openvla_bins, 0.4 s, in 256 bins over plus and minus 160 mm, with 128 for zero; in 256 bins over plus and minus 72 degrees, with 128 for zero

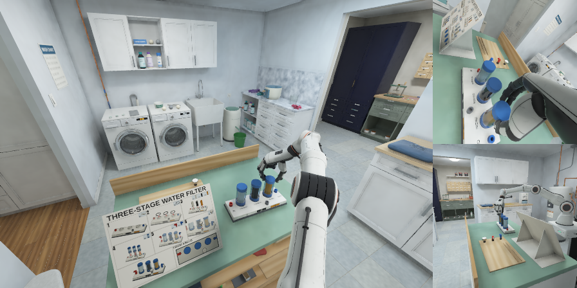R 306 193 949, -1 87 49, -93 -18 32, 49, tips 21 31 176, 34 102 178, 9 101 178, -14 57 89, -30 56 80. Base. Camera 1644, 0 -88 -48

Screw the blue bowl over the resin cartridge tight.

128 128 128 128 162 147 64 128 128 127 128 127 128 128 127 128 128 129 125 127 129 126 128 128 128
